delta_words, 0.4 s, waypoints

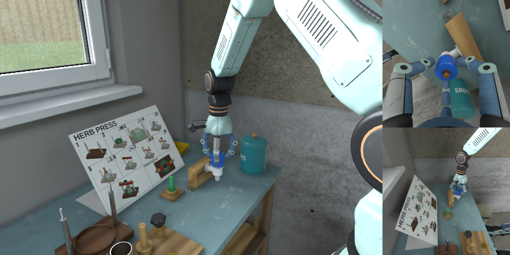R 81 388 754, 0 100 -1, 19 1 98, 50, tips 0 -33 146, 29 16 146, -29 17 146. Base. Camera 495, -1 35 94, 100 2 0

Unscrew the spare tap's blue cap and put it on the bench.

R right 0 cw 52 tipright 1 open 1t500501500i500499500m500500500
